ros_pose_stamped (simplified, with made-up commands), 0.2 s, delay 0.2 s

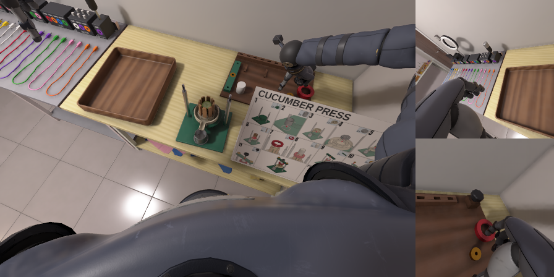R 526 -463 86, 0 -1 -100, 15 -99 1, 57, tips 15 -3 125, 15 96 126, 6 43 74, -10 40 66, -21 39 60. L 552 269 431, 1 0 -100, -97 -26 -1, 96, tips 15 12 123, 21 -106 124, 4 -106 125, -13 -107 122, -28 -104 102. Base. Head -12 66. Camera 108 -13 657, 40 -8 -91, -21 -98 0
right_pose: {position: {x: 0.5263, y: -0.4633, z: 0.0858}, orientation: {x: 0.997, y: 0.077, z: -0.002, w: 0.004}}
right_gripper: {position: 0.0573}
right_thumb: {thumb_x: 0.0152, thumb_y: -0.0028, thumb_z: 0.1247}
right_index: {index_x: 0.0154, index_y: 0.0958, index_z: 0.1259}
right_middle: {middle_x: 0.0064, middle_y: 0.0432, middle_z: 0.0741}
right_ring: {ring_x: -0.0100, ring_y: 0.0402, ring_z: 0.0660}
right_little: {little_x: -0.0210, little_y: 0.0389, little_z: 0.0597}
left_pose: {position: {x: 0.5518, y: 0.2688, z: 0.4307}, orientation: {x: -0.794, y: 0.608, z: -0.002, w: 0.002}}
left_gripper: {position: 0.0960}
left_thumb: {thumb_x: 0.0151, thumb_y: 0.0120, thumb_z: 0.1231}
left_index: {index_x: 0.0211, index_y: -0.1057, index_z: 0.1242}
left_middle: {middle_x: 0.0040, middle_y: -0.1062, middle_z: 0.1253}
left_ring: {ring_x: -0.0125, ring_y: -0.1069, ring_z: 0.1215}
left_little: {little_x: -0.0281, little_y: -0.1044, little_z: 0.1022}
base: {forward: 0.0000, left: 0.0000, turn_left: 0.000}
head: {pan: -0.210, tilt: 1.153}

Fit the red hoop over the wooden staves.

right_pose: {position: {x: 0.5217, y: -0.5506, z: 0.0613}, orientation: {x: 0.998, y: 0.064, z: 0.001, w: 0.004}}
right_gripper: {position: 0.0575}
right_thumb: {thumb_x: 0.0154, thumb_y: -0.0032, thumb_z: 0.1245}
right_index: {index_x: 0.0155, index_y: 0.0956, index_z: 0.1258}
right_middle: {middle_x: 0.0064, middle_y: 0.0434, middle_z: 0.0733}
right_ring: {ring_x: -0.0101, ring_y: 0.0401, ring_z: 0.0657}
right_little: {little_x: -0.0211, little_y: 0.0391, little_z: 0.0594}
left_pose: {position: {x: 0.5515, y: 0.2693, z: 0.4301}, orientation: {x: -0.794, y: 0.608, z: -0.002, w: 0.001}}
